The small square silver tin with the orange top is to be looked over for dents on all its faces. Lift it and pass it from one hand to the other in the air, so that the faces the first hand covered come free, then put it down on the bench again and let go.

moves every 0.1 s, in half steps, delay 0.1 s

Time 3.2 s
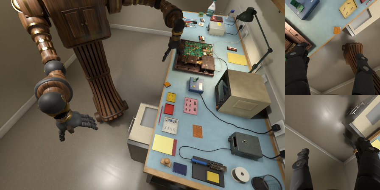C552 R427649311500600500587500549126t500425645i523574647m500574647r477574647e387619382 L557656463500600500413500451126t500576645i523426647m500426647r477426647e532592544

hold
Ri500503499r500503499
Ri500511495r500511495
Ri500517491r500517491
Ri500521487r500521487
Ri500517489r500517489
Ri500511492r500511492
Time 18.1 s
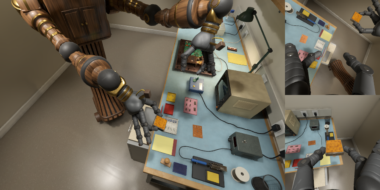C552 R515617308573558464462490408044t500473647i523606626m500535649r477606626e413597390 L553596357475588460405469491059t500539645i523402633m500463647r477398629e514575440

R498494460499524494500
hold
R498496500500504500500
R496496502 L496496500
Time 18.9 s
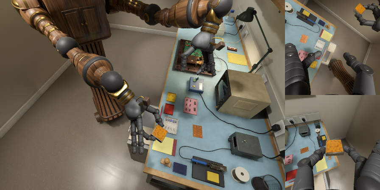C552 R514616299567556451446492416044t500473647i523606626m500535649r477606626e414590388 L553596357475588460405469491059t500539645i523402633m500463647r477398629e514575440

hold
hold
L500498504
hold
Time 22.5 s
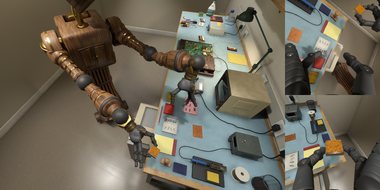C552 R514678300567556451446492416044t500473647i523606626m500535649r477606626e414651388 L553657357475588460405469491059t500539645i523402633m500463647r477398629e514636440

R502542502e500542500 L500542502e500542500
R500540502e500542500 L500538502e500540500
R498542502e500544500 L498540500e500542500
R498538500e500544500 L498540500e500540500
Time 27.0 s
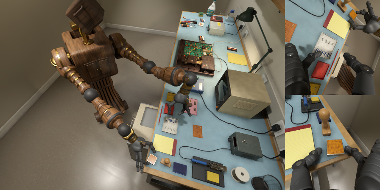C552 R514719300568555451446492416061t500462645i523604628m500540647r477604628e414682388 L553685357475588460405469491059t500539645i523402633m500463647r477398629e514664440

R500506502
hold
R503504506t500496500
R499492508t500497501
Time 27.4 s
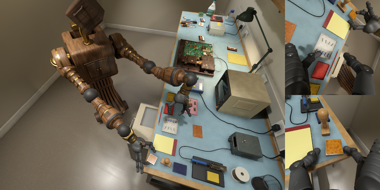C552 R514719299568555451446492416063t500457644i523603629m500538647r477603629e414682388 L553685357475588460405469491059t500539645i523402633m500463647r477398629e514664440

R489472509t500499501
R478454504t500502501
R455444492t500505501
R436442476t500506500
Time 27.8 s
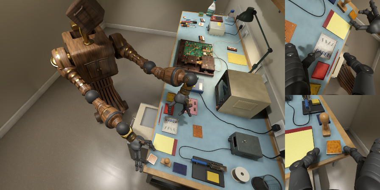C552 R512713300567556451446492416065t500455645i523603629m500538647r477603629e413689390 L553686357475588460405469491059t500539645i523402633m500463647r477398629e514664440

R427452465
R426462459
R433468461 L500500500
R447474471
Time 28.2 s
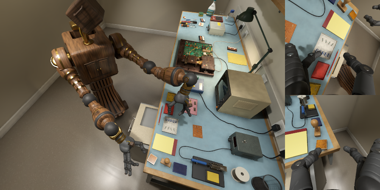C552 R496703294567556451446492416060t500461645i523603629m500538647r477603629e406695386 L553686357475588460405469491059t500539645i523402633m500463647r477398629e514664440

R471484485
hold
hold
hold
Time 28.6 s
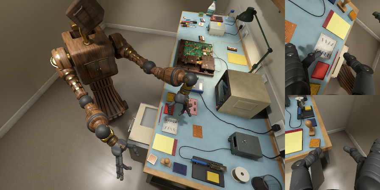C552 R489699290567556451446492416059t500461645i523603629m500538647r477603629e403695384 L553686357475588460405469491059t500539645i523402633m500463647r477398629e514664440

hold
hold
hold
hold
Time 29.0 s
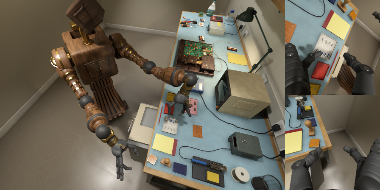C552 R489700289567556451446492416059t500461645i523603629m500538647r477603629e402695384 L553686356475588460405469491059t500539645i523402633m500463647r477398629e514664440

R502500500
hold
hold
R500498502
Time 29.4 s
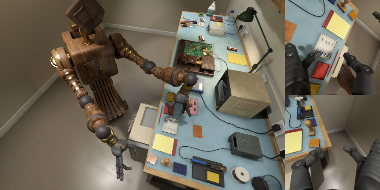C552 R489700289567556451446492416059t500461645i523603629m500538647r477603629e402695384 L553686357475588460405469491059t500539645i523402633m500463647r477398629e514664440

hold
hold
hold
R496500500 L498498498
hold
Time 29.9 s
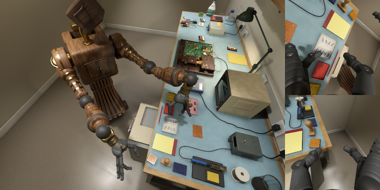C552 R490700290567556451446492416059t500461645i523603629m500538647r477603629e403695384 L554686357475588460405469491059t500539645i523402633m500463647r477398629e514664440

R498498500 L498498500
hold
hold
hold
hold
hold
hold
hold
hold
hold
R500500500 L500500500
R498500498 L498502496
R498500498
R498498500
hold
L500498502
R502500502 L502498502
hold
hold
hold
hold
hold
hold
hold
hold
L498498502
R500498502
R502500500 L502500502
hold
L500498502
hold
hold
hold
L498500498
hold
L498498500
hold
hold
hold
hold
hold
hold
L498498498
L498500496
hold
hold
hold
hold
L500500502
hold
R502496504 L500498504
hold
R502500502
hold
hold
R500498500 L500496502
R500498500
hold
L498500500
hold
hold
hold
hold
hold
hold
hold
hold
hold
hold
R498496502 L498496502
hold
hold
R498500498
hold
hold
hold
L500500502
hold
hold
hold
L500498502
R500498502
L500498502
L502500502
hold
hold
R500498502
hold
hold
R496498500 L498498498
hold
R498498500
hold
hold
R500496502
R498500498 L498500500
L498500498
hold
hold
R498496502
L500500502
hold
hold
R502498502
L502498502
R504500502 L502500502
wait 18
L498498502
R496496502 L498498500
L498500498
L498500496
hold
hold
L500498502
R500498500
R502500500
hold
L500498502
done
